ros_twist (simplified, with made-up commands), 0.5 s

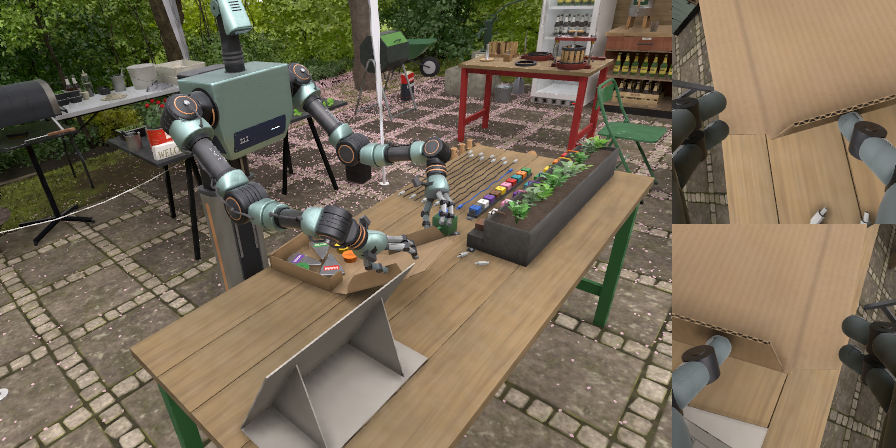R 709 -120 181, 30 66 -69, 71 32 62, 79, tips 0 -48 146, 12 49 147, -12 49 146. L 703 104 178, 33 -64 -69, -73 28 -62, 80, tips 0 49 146, 12 -48 146, -12 -49 147. Base. Camera 1219 -948 832, -57 67 -48, 79 61 -8

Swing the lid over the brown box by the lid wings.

right_twist: {linear: {x: -0.072, y: -0.043, z: 0.048}, angular: {x: 0.31, y: 0.69, z: -0.79}}
right_gripper: {position: 0.080}
right_thumb: {thumb_x: 0.000, thumb_y: -0.003, thumb_z: 0.000}
right_index: {index_x: 0.000, index_y: 0.000, index_z: 0.000}
right_middle: {middle_x: 0.000, middle_y: 0.000, middle_z: 0.000}
left_twist: {linear: {x: -0.074, y: 0.038, z: 0.047}, angular: {x: -0.35, y: 0.68, z: 0.78}}
left_gripper: {position: 0.077}
left_thumb: {thumb_x: 0.000, thumb_y: 0.002, thumb_z: 0.000}
left_index: {index_x: 0.000, index_y: 0.000, index_z: 0.000}
left_middle: {middle_x: 0.000, middle_y: 0.000, middle_z: 0.000}
cmd_vel: {linear: {x: 0.000, y: 0.000}, angular: {z: 0.000}}
